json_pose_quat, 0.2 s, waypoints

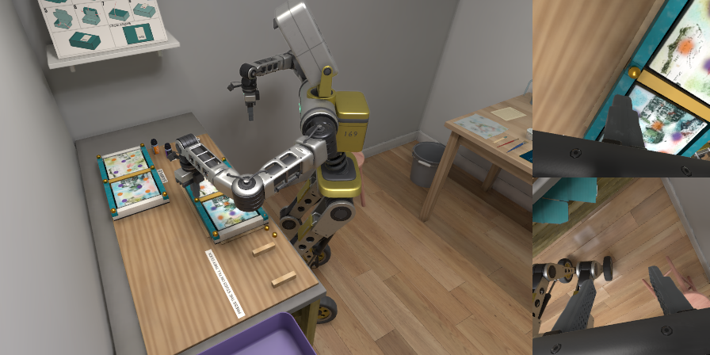R 329 -310 133, 0 0 -100, 17 -99 0, 66. L 475 233 113, 0 0 -100, -66 -75 0, 0. Base. Camera 168 1142 944, 5 -77 -63, -100 -5 -1
{"right": {"position": [0.329, -0.310, 0.133], "rotation": [0.000, -0.996, -0.086, 0.002], "gripper": 0.066}, "left": {"position": [0.475, 0.233, 0.113], "rotation": [0.000, -0.935, 0.354, -0.001], "gripper": 0.000}, "base": [0.000, 0.000, 0.000]}

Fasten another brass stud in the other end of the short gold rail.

{"right": {"position": [0.330, -0.309, 0.133]}, "left": {"position": [0.475, 0.234, 0.113]}, "base": [0.000, 0.000, 0.089]}
